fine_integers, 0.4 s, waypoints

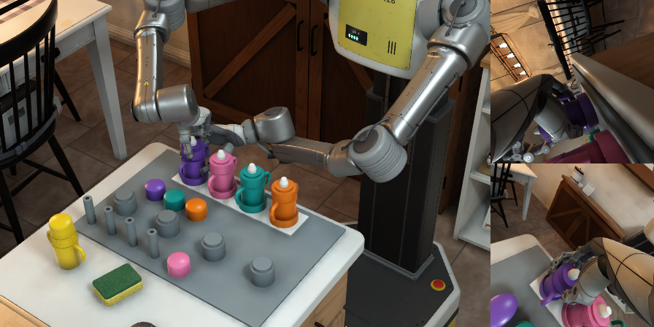R 553 -243 115, 1 0 -100, -93 -37 -1, 50, tips 13 16 134, 27 83 135, 7 82 135, -11 46 60. L 550 -245 54, 94 -11 -33, 12 99 0, 50, tips 13 -17 134, 25 -82 135, 7 -83 135, -11 -83 132. Base. Camera 1700 908 1366, -59 -51 -63, -63 77 -3
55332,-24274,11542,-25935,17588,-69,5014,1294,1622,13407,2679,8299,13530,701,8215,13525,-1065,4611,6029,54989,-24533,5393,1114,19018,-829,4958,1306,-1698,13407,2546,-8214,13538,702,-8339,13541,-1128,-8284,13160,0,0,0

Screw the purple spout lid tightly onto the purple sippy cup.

55444,-24152,11177,-16091,26916,85,3353,1710,6316,11799,2335,5849,12947,655,6028,12803,-1163,4593,6105,54930,-24609,5351,1107,19004,-813,3538,2001,-7253,11084,2246,-4952,12534,572,-6474,13011,-1126,-7443,12995,-27,-41,2
